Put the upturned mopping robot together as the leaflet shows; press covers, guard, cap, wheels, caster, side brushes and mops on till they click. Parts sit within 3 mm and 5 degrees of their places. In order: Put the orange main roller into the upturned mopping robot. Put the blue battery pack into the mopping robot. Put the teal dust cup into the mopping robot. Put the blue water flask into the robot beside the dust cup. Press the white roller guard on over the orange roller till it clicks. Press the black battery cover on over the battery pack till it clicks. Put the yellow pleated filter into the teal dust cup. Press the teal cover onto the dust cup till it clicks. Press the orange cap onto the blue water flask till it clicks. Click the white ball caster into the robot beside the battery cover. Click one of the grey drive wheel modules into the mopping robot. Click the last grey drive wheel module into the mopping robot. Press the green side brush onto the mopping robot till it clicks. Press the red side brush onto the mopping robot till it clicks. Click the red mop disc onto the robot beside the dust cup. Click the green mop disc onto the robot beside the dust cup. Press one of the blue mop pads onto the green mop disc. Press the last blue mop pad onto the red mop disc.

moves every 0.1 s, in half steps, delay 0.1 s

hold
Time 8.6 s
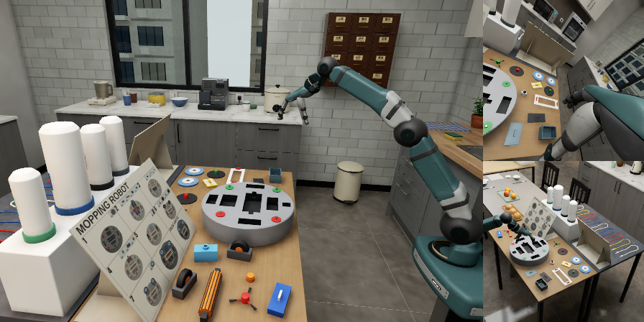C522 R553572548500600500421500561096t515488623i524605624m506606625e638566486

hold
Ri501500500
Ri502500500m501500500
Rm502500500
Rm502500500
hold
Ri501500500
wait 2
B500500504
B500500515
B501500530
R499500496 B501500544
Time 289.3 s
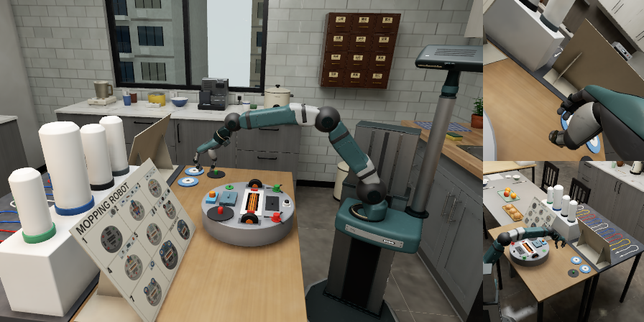C522 R464627548499600499402499522032t515523624i524571625m506570625e580567527

R508516619500518500500
R511520618501518501500
R515522617501518501500
R519528615501516499500
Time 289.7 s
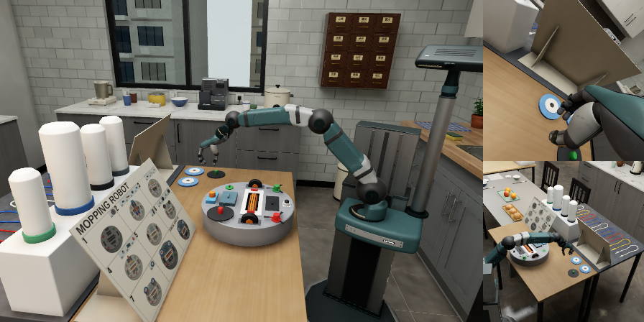C522 R465630572499600500406500534032t515523624i524571625m506570625e577571536

R523534608501516499500
R523546597500514500500
R519550571500512500500
R512550543
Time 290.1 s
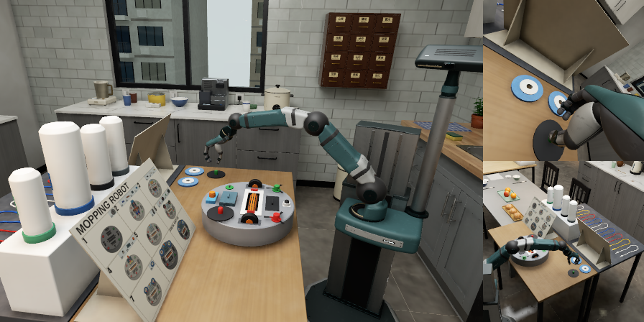C522 R468636591500600500410500544032t515523624i524571625m506570625e575576544

R505538518
R503518506
hold
R501500501
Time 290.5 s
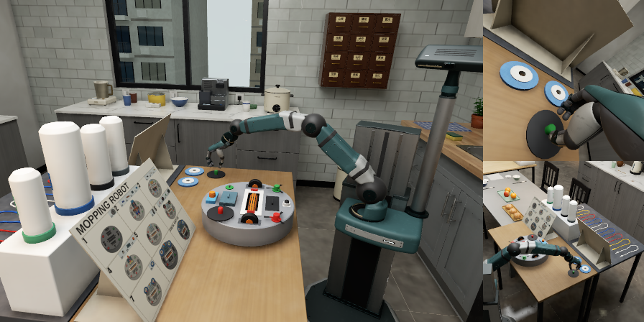C522 R470645599500600500412500548032t515523624i524571625m506570625e574578547

hold
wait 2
R501512501
R503524503
R501530501
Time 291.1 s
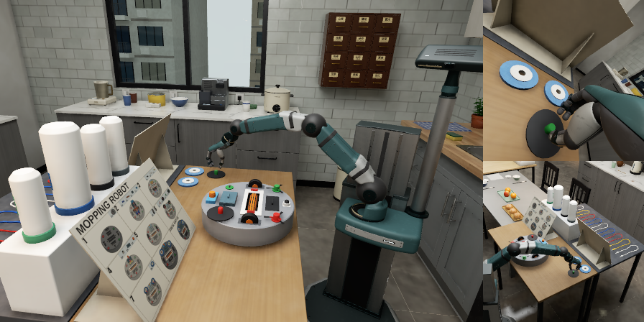C522 R471646599500600500412500548032t515523624i524571625m506570625e574578547

R500526500t500505500i500495500m500495500
R500522500
R500516500t500505500m500495500
R500508500t500504500i500495500m500495500
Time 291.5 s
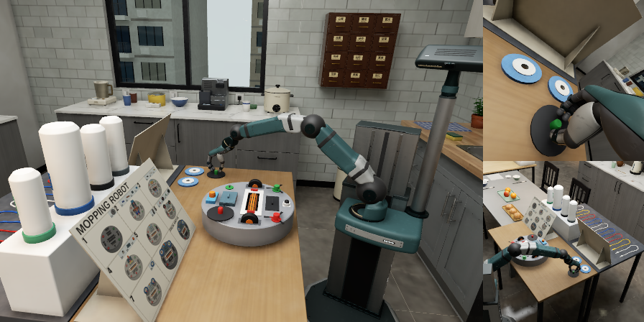C522 R471651599500600500412500548025t515527624i524567625m506566625e573579548

Rt500504500i500495500m500495500
Rt500504500i500495500m500495500
Rt500504500i500495500m500495500
Rt499504500i500495500m500495500
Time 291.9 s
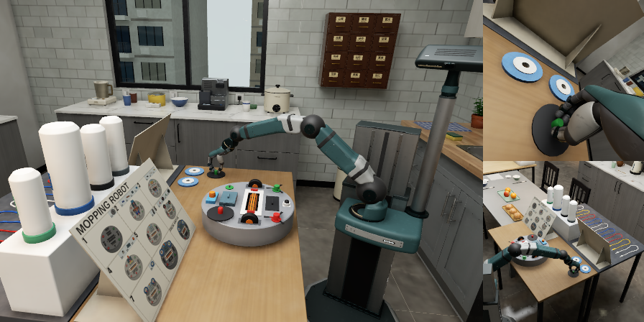C522 R471653599500600500412500548016t516531624i524562625m506561625e573580548

Rt499499500i500495500m500500499
Rt500509497i499496498m500496497
Rt502520493i498493497m499492496
Rt503521493
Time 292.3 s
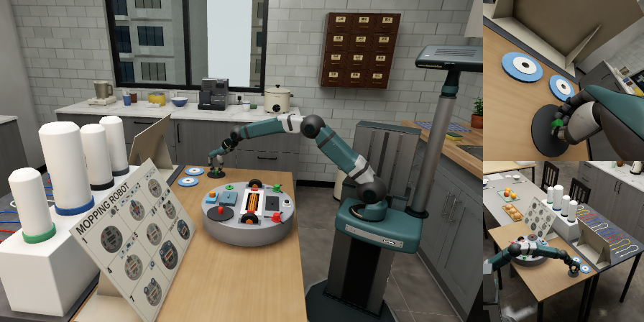C522 R471652599500600500412500548013t515531625i524558626m506559625e573580548

Rt502518494
Ri498492497m500492497
Rt502517494
R500496500
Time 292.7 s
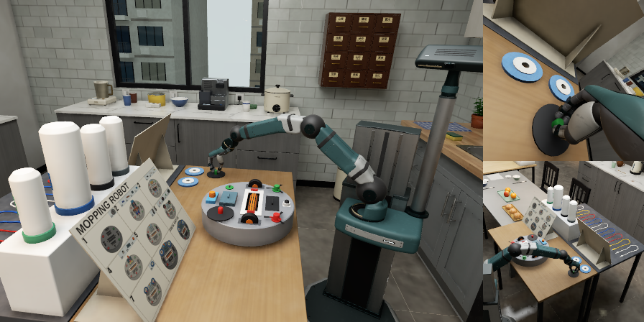C522 R471652599500600500412500548010t515534624i524559625m506558625e573580548

R501476499
R500450492
R502428472500496500500
R502420448500492500500
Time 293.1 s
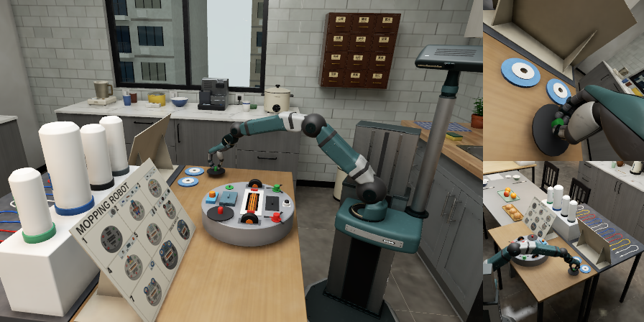C522 R471646598500600500412500547010t515534624i523559625m506558625e574578547

R505426423500490500500
R507440406500488500500
R509454398500486500500t502518494i499491497m499491496
R513464393500484500500t503521492i498490496m499490495
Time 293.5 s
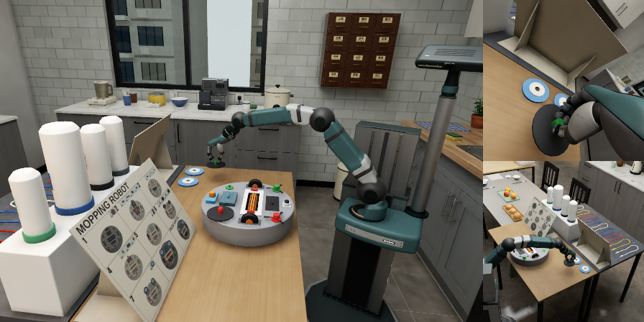C522 R472632582500600500408500540010t515534624i523559625m506558625e580570540

R518472389499484499500t503523491i498488496m499489495
R522478387499482499500t503524490i498488495m500488494
R525484387499482499500
R530488390499482499500
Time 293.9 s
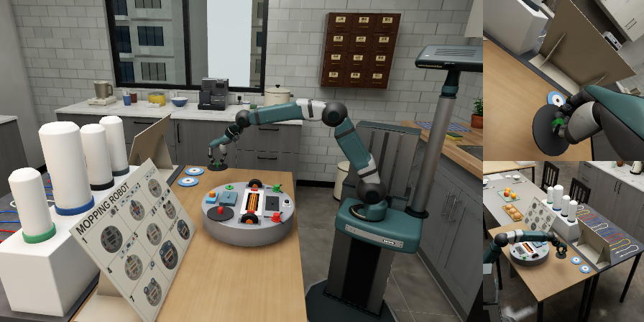C522 R475627563500600500405500530009t515535624i524559625m506558625e588562530

R535490391499482499500
R539494392499482499500
R541496396500482500500
R540498406499484499500
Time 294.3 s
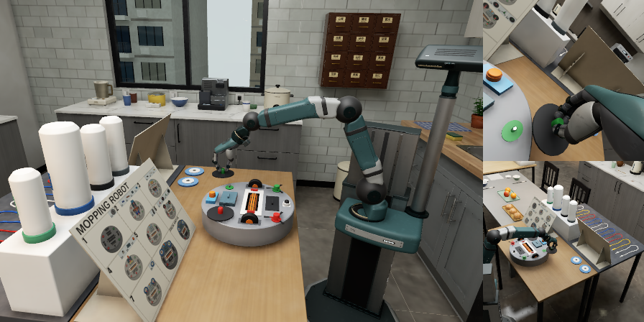C522 R484625538500600501401500516009t516535624i525558625m507558625e597556523

R531502431499488499500
R521508454499492499500
R509510476t502520492i497490496m499489495
R502510489t502516494i497492497m499491496
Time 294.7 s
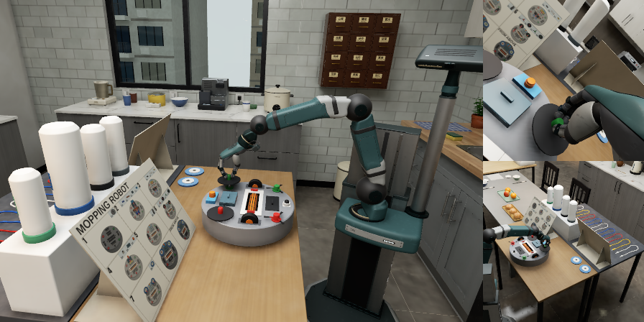C522 R490625526500600501400500508009t516535624i525558625m507558625e604554519

R500508497
R500506500m500492496
hold
hold
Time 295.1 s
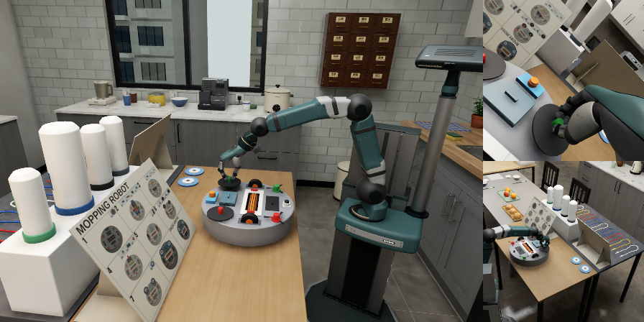C522 R490627525500600500400500508009t516534624i523559625m506558625e604554519

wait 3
R500506500
R500514500499502501500
R500518503
R501516501
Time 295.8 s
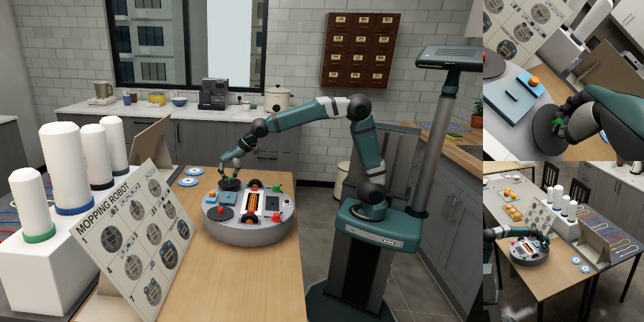C522 R490628525500600500400500508009t516534624i523559625m507558625e604554519

R500510500
Rt500516495m499492497
hold
hold
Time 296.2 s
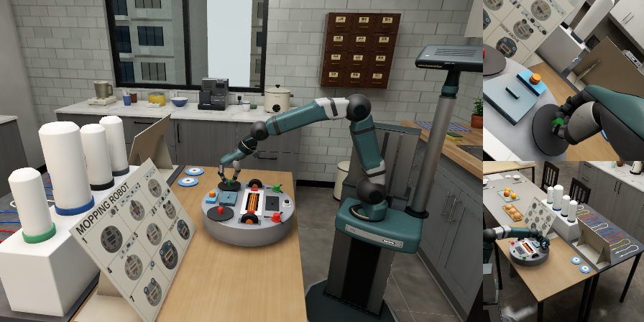C522 R490631525500600500400500509010t516534624i523559625m507558625e603554519

R500504500t502523491i498488496m499489495
R500510500t502525490i498487495m499488494
R500520500t502526490i498486495m500487494
R500524500m500488494
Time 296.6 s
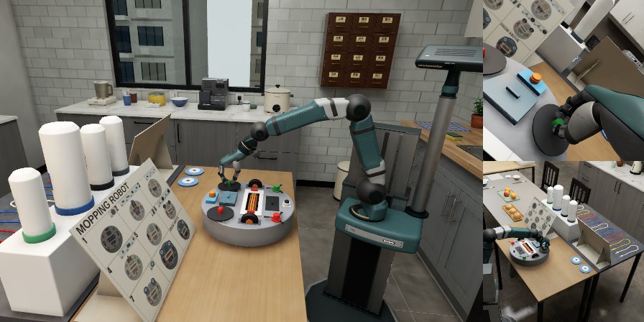C522 R490632525500600500400500509009t515534624i524558625m505557625e603554519

R500532500t503530487i497486494m500487494
R500540500t503533484i496484493m499485493
R500540500t504536481i496483492m499483491
R500534500i497483493
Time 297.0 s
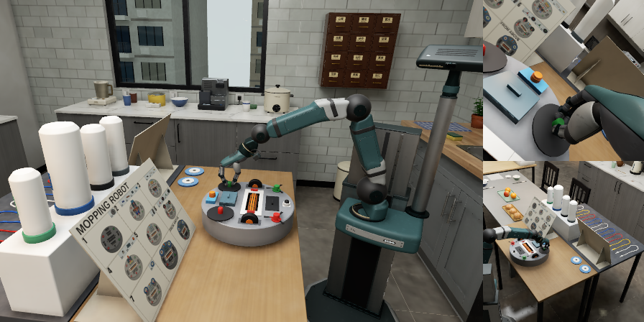C522 R490633525498600500400498509008t516534624i523557625m505557624e603554519

R500522500
R500510497t501529488i497487495m497487494
R500500497t499510497i498495498m498495498
R500494497t499499500i499501500m499501500
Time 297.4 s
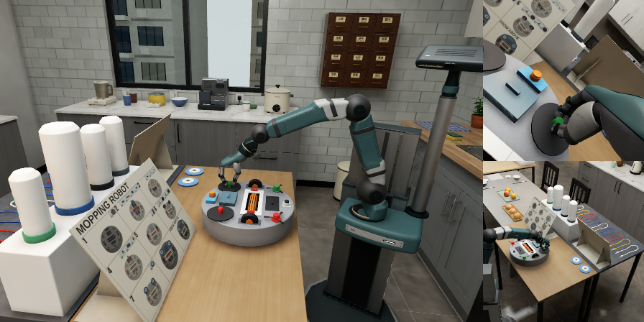C522 R490633526499600500400499509009t518533624i525558625m508557625e603554519

Rt500497500i499503500m501503500
Rt500496500i499504500m501505500
hold
Ri500502500m500502499
